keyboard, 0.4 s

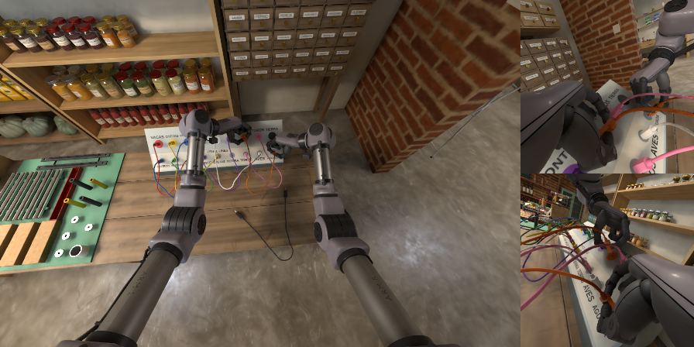R 56 636 422, -44 89 -10, -77 -33 55, 3, tips 16 34 108, 22 58 109, 5 46 62, -12 43 55, -28 41 50. L -61 584 461, 47 88 -5, -66 31 -68, 2, tips 15 -34 109, 22 -56 110, 5 -45 63, -12 -43 56, -28 -41 50. Base. Head 0 63. Camera 1538, 0 89 46, 100 0 0

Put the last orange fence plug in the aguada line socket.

R> f4 w5 i4 e2 l2 x3 thumb -1 5 -3 index -1 -5 -3 middle 0 -1 1 ring 0 0 1 L> x2
